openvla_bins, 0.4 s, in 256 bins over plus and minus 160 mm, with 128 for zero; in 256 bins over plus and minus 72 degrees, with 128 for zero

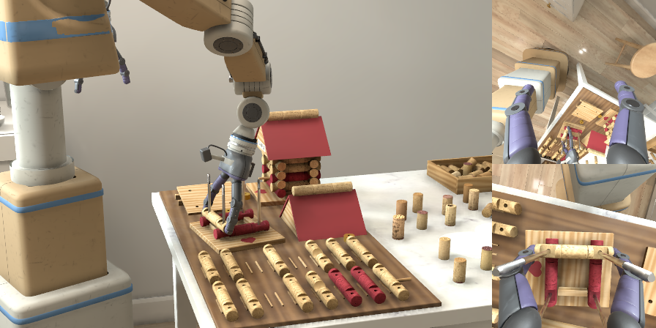R -60 114 1733, -32 94 11, -41 -24 88, 113, tips 0 -65 146, 0 65 147. L -355 -201 2030, 1 96 29, 68 -22 70, 126, tips 0 75 146, 0 -74 147. Base. Camera 658, -1 -96 -29

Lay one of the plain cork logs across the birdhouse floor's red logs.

128 124 127 128 128 128 199 128 128 128 128 128 128 129 128 128 128 128 128 255 128 128 128 128 128 128 128 128 128
